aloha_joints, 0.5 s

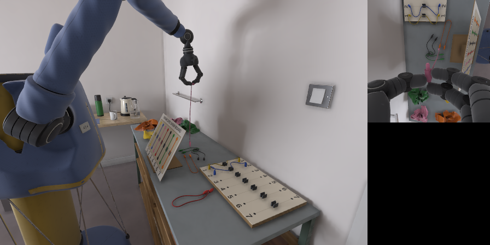R joints 146 3 -117 88 -61 49 -14, 713 174 478, 12 8 -99, -96 -23 -14, 3, tips 0 -15 159, 15 13 160, -15 7 160. Torso joints 563. Base. Camera 519 -889 566, 13 95 -29, 99 -14 -1
[2.544, 0.047, -2.035, 1.541, -1.065, 0.860, -0.247, 0.02, 0.000, -0.015, 0.159, 0.015, 0.013, 0.160, -0.015, 0.007, 0.160, 0.563, 0.000, 0.000, 0.000]

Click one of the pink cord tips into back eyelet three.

[2.601, 0.183, -2.194, 1.623, -1.028, 0.854, -0.867, 0.00, 0.000, -0.014, 0.158, 0.015, 0.011, 0.159, -0.015, 0.005, 0.160, 0.562, 0.000, 0.000, 0.000]
